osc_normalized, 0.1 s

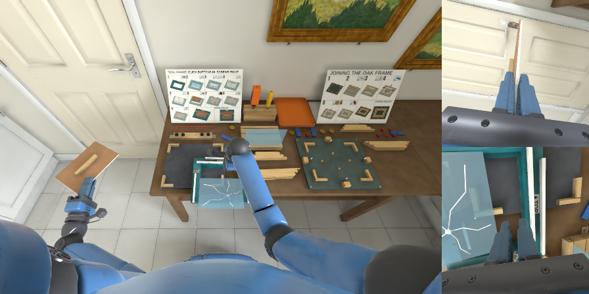R 535 -26 95, 23 16 -96, 97 8 24, 14. L 414 502 182, 100 9 0, 0 0 -100, 10. Base. Head 0 55. Camera 103 0 858, 57 0 -82, 0 -100 0

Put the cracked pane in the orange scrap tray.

[-0.131, -0.010, 0.046, 0.081, -0.136, 0.066, 0.71, 0.000, 0.000, 0.000, 0.000, 0.000, 0.000, 1.00, 0.000, 0.000, 0.000, 0.000, 0.000]
